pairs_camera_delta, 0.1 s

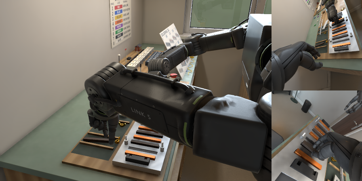R 75 107 913, 0 91 41, -29 39 -87, 8, tips 13 29 104, 20 49 105, 5 49 105, -9 36 47, -18 35 43. L -64 114 584, 0 91 41, 30 39 -87, 19, tips 13 -24 104, 20 -55 105, 6 -55 105, -8 -33 55, -18 -33 50. Base. Camera 514, 0 -91 -41

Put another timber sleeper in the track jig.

R: position x=+0 y=+3 z=+0 rotation rx=+0.2 ry=-1.1 rz=-0.1 grip=-8 thumb thumb_x=+1 thumb_y=+10 thumb_z=-3 index index_x=-1 index_y=-4 index_z=-1 middle middle_x=+0 middle_y=-6 middle_z=-3 ring ring_x=+0 ring_y=+0 ring_z=+0 little little_x=+0 little_y=+0 little_z=+0 | L: position x=+0 y=+0 z=+0 grip=-1 thumb thumb_x=+0 thumb_y=+0 thumb_z=+0 index index_x=+0 index_y=+0 index_z=-1 middle middle_x=+0 middle_y=+0 middle_z=+0 ring ring_x=+0 ring_y=+0 ring_z=+0 little little_x=+0 little_y=+0 little_z=+0 | base forward=+0 left=+0 turn_left=+0.0
